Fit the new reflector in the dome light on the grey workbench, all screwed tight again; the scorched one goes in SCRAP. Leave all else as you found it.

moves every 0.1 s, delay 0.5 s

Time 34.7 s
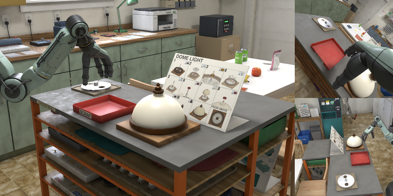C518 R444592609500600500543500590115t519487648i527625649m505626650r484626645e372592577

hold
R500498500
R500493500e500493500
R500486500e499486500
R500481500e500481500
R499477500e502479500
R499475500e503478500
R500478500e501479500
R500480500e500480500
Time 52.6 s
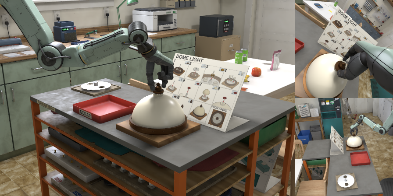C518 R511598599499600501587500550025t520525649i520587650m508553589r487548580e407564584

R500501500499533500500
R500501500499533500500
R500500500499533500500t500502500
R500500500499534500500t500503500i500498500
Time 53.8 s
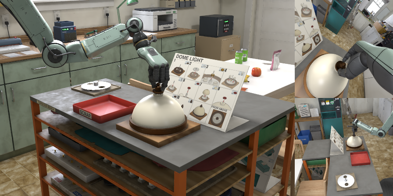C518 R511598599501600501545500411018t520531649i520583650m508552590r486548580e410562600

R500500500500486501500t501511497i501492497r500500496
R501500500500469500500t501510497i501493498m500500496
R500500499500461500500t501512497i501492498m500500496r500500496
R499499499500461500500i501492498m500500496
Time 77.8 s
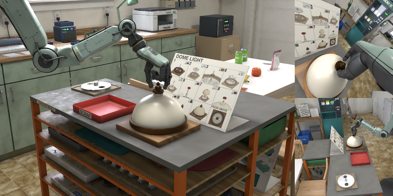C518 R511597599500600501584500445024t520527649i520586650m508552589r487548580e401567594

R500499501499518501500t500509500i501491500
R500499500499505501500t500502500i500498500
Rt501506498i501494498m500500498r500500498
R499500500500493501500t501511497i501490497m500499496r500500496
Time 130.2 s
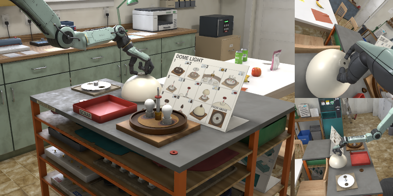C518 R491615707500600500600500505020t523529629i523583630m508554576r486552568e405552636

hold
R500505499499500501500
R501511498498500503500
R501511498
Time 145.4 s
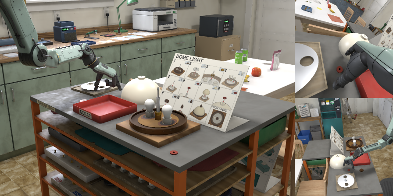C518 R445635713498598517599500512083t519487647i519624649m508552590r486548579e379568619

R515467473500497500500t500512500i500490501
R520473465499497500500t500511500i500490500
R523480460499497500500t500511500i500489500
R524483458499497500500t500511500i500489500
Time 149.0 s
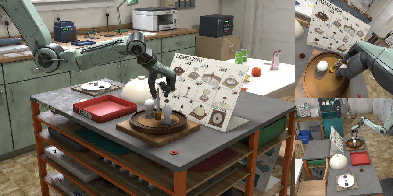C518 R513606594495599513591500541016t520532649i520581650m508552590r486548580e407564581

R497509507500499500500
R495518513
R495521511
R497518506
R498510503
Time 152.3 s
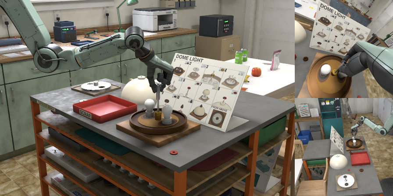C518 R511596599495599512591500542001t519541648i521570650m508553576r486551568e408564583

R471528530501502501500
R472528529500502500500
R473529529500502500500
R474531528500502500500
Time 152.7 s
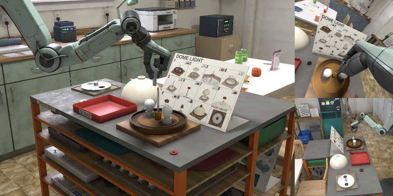C518 R505588606495599512591500540002t519541648i521570650m508554575r486551567e401567586

R477535524
R481540520501501500500
R487544513
R493544508
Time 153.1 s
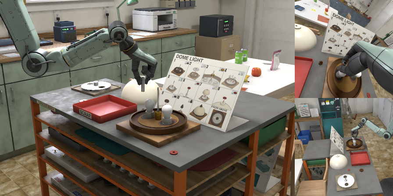C518 R491602621495599513593500537002t519541648i521570650m508554575r486551567e386572590

R497537503
R499527501
R500514500
hold
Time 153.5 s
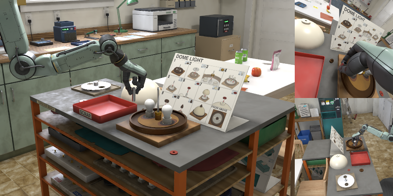C518 R482620630495599513594500535002t519541648i521570650m508554575r486551567e375574590

hold
hold
hold
hold
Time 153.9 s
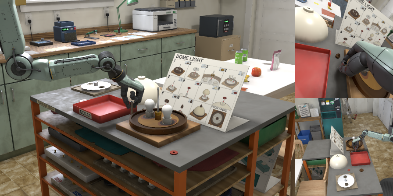C518 R481632631495599513594500535002t519541648i521570650m508554575r486551567e374574590

R501504500
R501508500500501500500
R500507500
R500506500t503511497i502490497
Rt501504499i501497499
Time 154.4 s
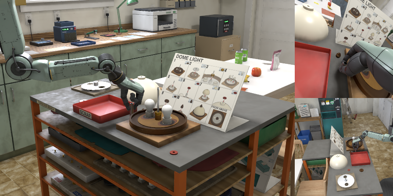C518 R481632631495599513594500535002t519541648i521570650m508554575r486551567e374574590

Rt500499500i500501500
hold
Rt500499500
Rt500499500i500501500
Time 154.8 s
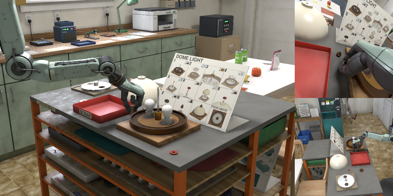C518 R482636631495599513594500534002t520541648i522570650m508554575r486551567e374574590

Rt500497500i500503500
Rt500493500i499508500m500498503r500499503
Rt500492500i498509500m500499505r500499506
Rt500495500m500499510r500499506
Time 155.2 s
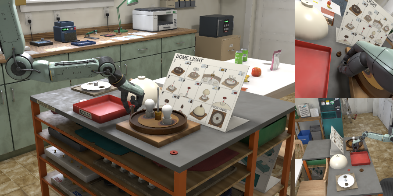C518 R482636631495599513594500534005t519539649i521571650m508554575r486551567e374574590

Ri499503500r500499507
Rm499500504r500499506
Rm499500503r500498505
Rr500499503
Rm500500503
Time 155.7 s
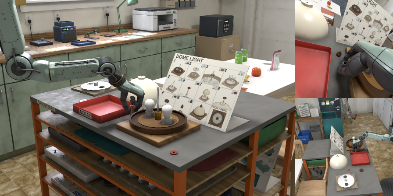C518 R482636631495599513594500534016t519532649i520580650m509553581r486550572e374574590

Rm500500503r500500501
hold
R500498500t500499500i500501500
R500485500t500495500i499504500
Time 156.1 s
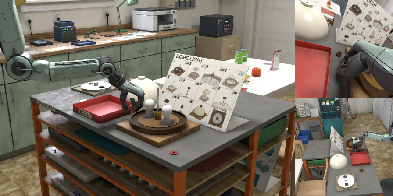C518 R482636631495599513594500534016t519532649i520581650m508552587r487548579e374574590

R500469499t500492500i499507500
R500457495t500489500i499510500
R500452489499501501500i500508500
R501456477499505503500
R503464466498510504500
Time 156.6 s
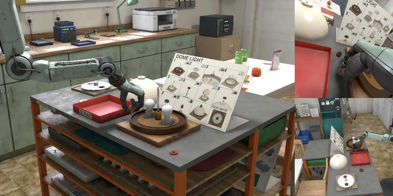C518 R482635631495599513594500534017t519531649i520582650m508552589r487548580e374574590

R504475457497513506500
R506483451497515507500
R513488451496516507500
R521489454496516507500
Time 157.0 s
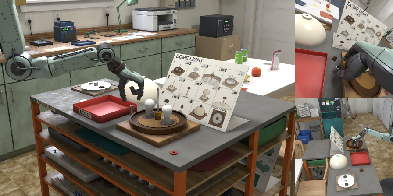C518 R482613625495599513595501531033t519520649i520592650m508552589r487548580e374574589

R532489461496516507500
R542489469495517507500
R549490478495516507500
R551492486496515506500
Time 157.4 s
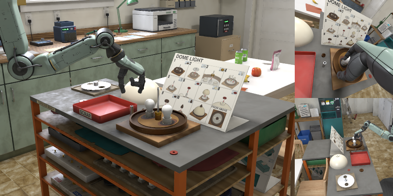C518 R484605607490599511599509512034t519520649i520593650m508552589r487548580e380573588

R548499490496513505500
R542508491497512504500
R527518494498508502500
R512524498
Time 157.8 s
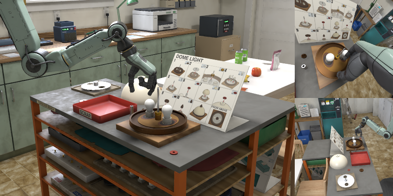C518 R499600591482598509597520487034t519520649i520593650m508552589r487548580e402567587

R502518500
hold
hold
hold
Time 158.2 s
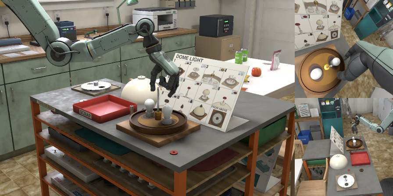C518 R519603587474596510590527467034t519520649i520593650m508552589r487548580e420557587

hold
hold
hold
R501508503
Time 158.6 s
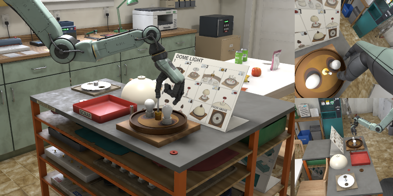C518 R519607587475596509591526467034t519520649i520593650m508552589r487548580e420557587

R502516505
R502521506
R502521505
R502519504
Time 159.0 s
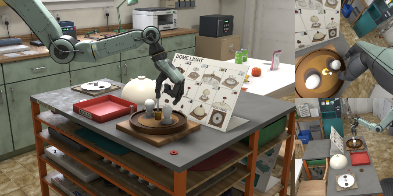C518 R520608587476597509591526467034t519520649i520593650m508552589r487548580e420557587

R501515502
R500508500
R499502500
hold
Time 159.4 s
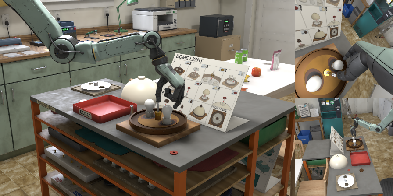C518 R521616589475596509591526467034t519520649i520593650m508552589r487548580e420557588

Rt501503500i500497500
Rt500507500i500493500
Rt500510500i500490500
Rt500510500i500493500
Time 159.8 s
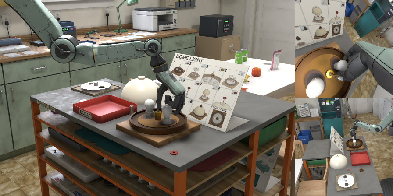C518 R521620590475597509591526467034t519520649i520593650m508552589r487548580e420557589

Rt500504500i500493500
Ri501493498
Rt501511497i502485496m500500497r500500497
Rt502519495i503478494m500500496r500500496
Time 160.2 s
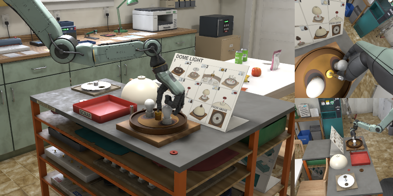C518 R521620590476597509591526467028t519524649i520589651m508552589r487548580e420557589

Rt502521494i503478494
Rt502522494i503478494m500500496r500500496
Rm500500496
Rt502521495m500500496r500500497
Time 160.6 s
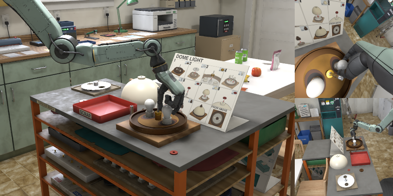C518 R521620590475597509591526467022t519527649i520583650m508552588r487548578e420557589

Rm500500496r500501497
hold
Rm500500496r500501497
hold
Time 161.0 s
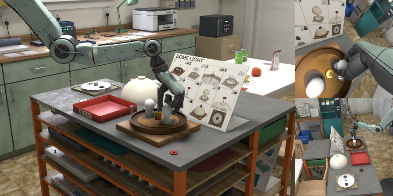C518 R521620590476597509591526467021t519528648i520583650m508553583r487548574e420557589

R500498500m500501497r500501497
hold
hold
R500498501500486500500m500501499r500502499
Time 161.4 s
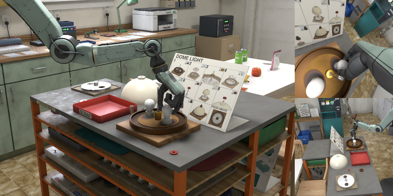C518 R521620590476597509591526467021t519528648i520583650m508553578r486550570e420557589

R501498502500472500500
R501498503500468499500
R500498504500467499500t497521495
R500498503501467500500
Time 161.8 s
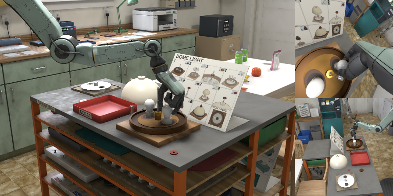C518 R521620590475597509591526467021t519528648i520583650m508554576r486550568e420557589

R500498503501467500500
R499498502500467500500
R499498502500468500500
R499498501501468500500
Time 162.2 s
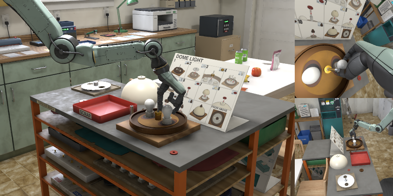C518 R521620590474597496596526510022t522528649i520583650m508554575r486552567e421556586

R499498501501468500500
R499498501500468500500
R498498501500467500500
R498499501500467501500
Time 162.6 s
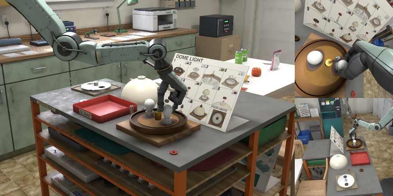C518 R521620590480596483575526561022t519528649i520583650m508554575r486552567e426553584

R499499501500468501500
R498498500501468500500
R498498500501470500500t500517496i503483496
R499499500500482501500t500506499i501494499
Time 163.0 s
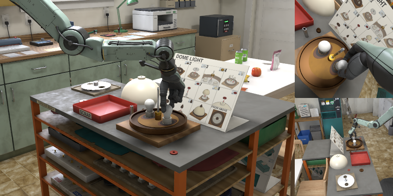C518 R520620591491597475536526590022t519528649i520583650m508554575r486552567e433546582

Rt499500500i500501500
R500499501500499500500t499499500
Rt499499500
R499500500t500499500i499500500
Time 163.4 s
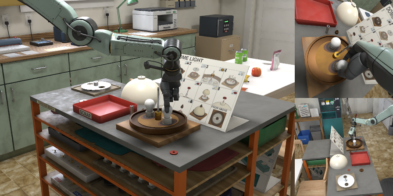C518 R520620591502597474495526597022t520528649i520583650m508554575r486552567e442537582

Rt500497500i500502500
Rt500494500i500507500m500499504r500498503
Rt500493500i500509500m500498508r500497507
Rt500495500i500506500m500498509r500497508
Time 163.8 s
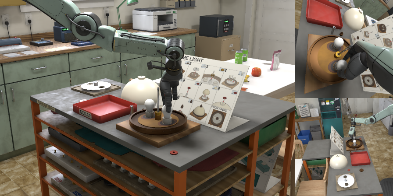C518 R520620591503597475490526596026t520525649i519585650m508554575r486552567e444535582

Rt500498500m500499509r500498508
Rm500500506r500499506
hold
Rm500500502
Rm500500501
hold
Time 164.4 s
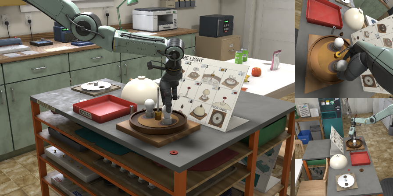C518 R520620591503597474490526596035t520519649i520593650m508552584r487549574e443535582

hold
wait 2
R500501500
hold
hold
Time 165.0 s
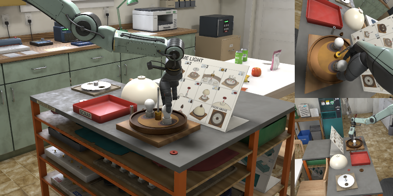C518 R520620591503597474490526596035t520518649i520593650m508552589r487548579e443535582

hold
R501499500500514500500
R502499500500528500500t500499500i500502500
R501500499500533500500
R502500499500533500500
R502500499500532500500
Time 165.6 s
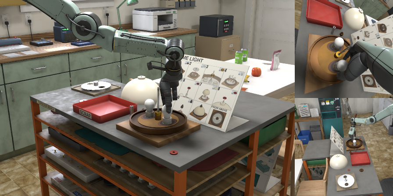C518 R520620591502597474493526596035t520518649i520593650m508552589r487548579e444535582

R502500499500532500500
R501501499500532500500
R501500499499532500500
R501500498499532499500
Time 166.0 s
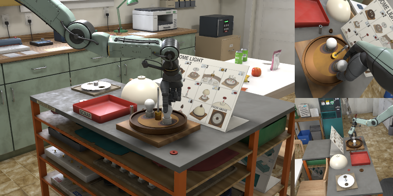C518 R520620590489597477540526588037t520518649i520595650m508552589r487548579e435544582

R501500498500532499500
R501500499500532500500
R501500499499532500500t500501500i500498500
R500500498499533500500t500504499i500496499
